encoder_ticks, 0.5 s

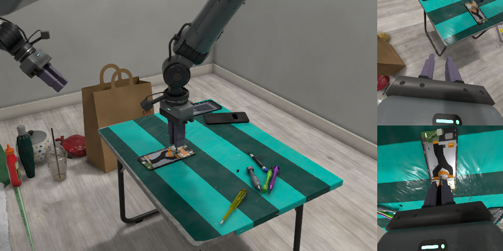R joints -30 82 -31 120 -35 -32 148, 163 -410 48, 0 0 -100, 71 70 0, 13. L joints 44 41 -87 113 -34 -16 -134, 319 -20 137, 2 -69 -72, -100 -4 0, 29. Torso joints 159. Base. Camera -843 -553 637, 88 10 -47, 11 -99 0
1711,2985,1699,3411,1650,1685,3735,13,2550,2520,1061,3334,1666,1867,519,29,159,0,0,2048

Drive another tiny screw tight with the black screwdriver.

1697,2973,1710,3404,1654,1680,3931,28,2551,2522,1061,3335,1666,1867,519,29,158,0,0,2048
